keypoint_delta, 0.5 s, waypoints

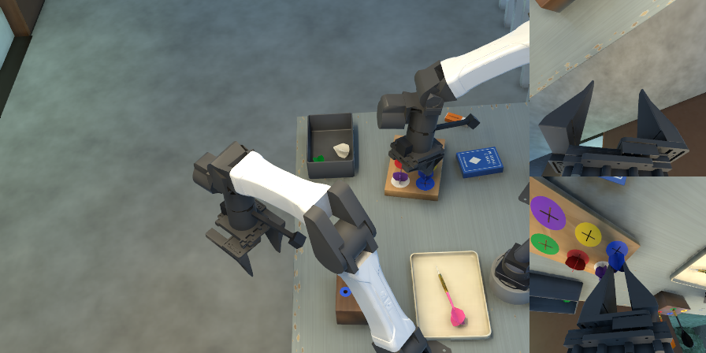R 197 1252 1076, -15 98 -10, 52 0 -86, 18. L -161 1195 826, -3 100 -5, -70 -6 -71, 75. Camera 1323, -10 75 65, 99 13 0

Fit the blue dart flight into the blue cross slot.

R499505500503501497499501505 L500500500
